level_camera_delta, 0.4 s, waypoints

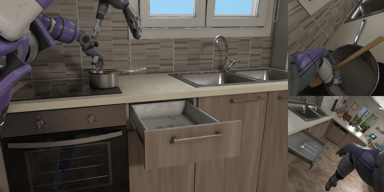R -80 -4 685, 0 100 0, 97 0 24, 96, tips 15 -12 123, 21 106 124, 4 106 125, -13 107 122. L -269 198 1353, 1 100 -1, -38 0 -93, 13, tips 17 -28 106, 17 -67 108, 6 -44 72, -10 -40 64. Camera 456, 0 25 97, 100 2 0

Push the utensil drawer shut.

L512445489500500500499t499500500i500501500m500500502r500500500
